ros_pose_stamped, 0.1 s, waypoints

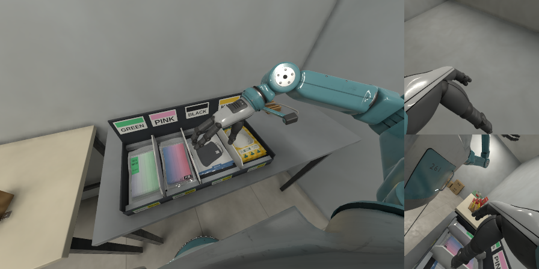R 343 -143 254, 0 34 -94, -4 94 34, 96, tips 15 -13 123, 21 106 124, 4 106 126. L 207 298 752, 83 -50 24, -45 -86 -24, 96, tips 15 12 123, 21 -106 124, 4 -106 125. Base. Head -20 48. Camera 131 -27 556, 63 -23 -74, -34 -94 0
right_pose: {position: {x: 0.3428, y: -0.1428, z: 0.2541}, orientation: {x: -0.021, y: 0.985, z: 0.174, w: 0.002}}
right_gripper: {position: 0.0960}
right_thumb: {thumb_x: 0.0147, thumb_y: -0.0126, thumb_z: 0.1228}
right_index: {index_x: 0.0211, index_y: 0.1058, index_z: 0.1242}
right_middle: {middle_x: 0.0040, middle_y: 0.1058, middle_z: 0.1255}
left_pose: {position: {x: 0.2070, y: 0.2983, z: 0.7520}, orientation: {x: 0.567, y: -0.237, z: 0.780, w: 0.114}}
left_gripper: {position: 0.0960}
left_thumb: {thumb_x: 0.0151, thumb_y: 0.0119, thumb_z: 0.1231}
left_index: {index_x: 0.0212, index_y: -0.1057, index_z: 0.1242}
left_middle: {middle_x: 0.0041, middle_y: -0.1062, middle_z: 0.1253}
base: {forward: 0.0000, left: 0.0000, turn_left: 0.000}
head: {pan: -0.349, tilt: 0.838}

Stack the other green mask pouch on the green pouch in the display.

finished: true
